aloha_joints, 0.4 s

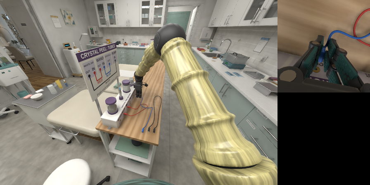R joints 126 -2 6 78 -5 -48 -57, 888 -148 52, 0 0 -100, -91 42 0, 12. Torso joints 608. Base. Camera 137 -15 624, 81 -14 -57, -17 -99 0
[2.197, -0.038, 0.099, 1.369, -0.081, -0.829, -0.992, 0.11, 0.608, 0.000, 0.000, 0.000]

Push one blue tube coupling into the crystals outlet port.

[2.190, -0.045, 0.102, 1.353, -0.079, -0.837, -0.987, 0.00, 0.608, 0.000, 0.000, 0.000]
